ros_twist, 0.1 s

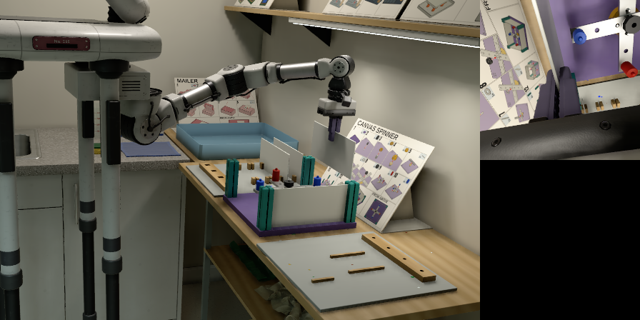R 809 -208 251, 0 3 -100, -99 10 0, 2. Base. Camera -265 -1623 644, 45 85 -27, 89 -45 6

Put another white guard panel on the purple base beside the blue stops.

twist: {linear: {x: 0.004, y: -0.002, z: -0.038}, angular: {x: 0.00, y: 0.00, z: 0.00}}
gripper: {position: 0.000}
cmd_vel: {linear: {x: 0.000, y: 0.000}, angular: {z: 0.00}}
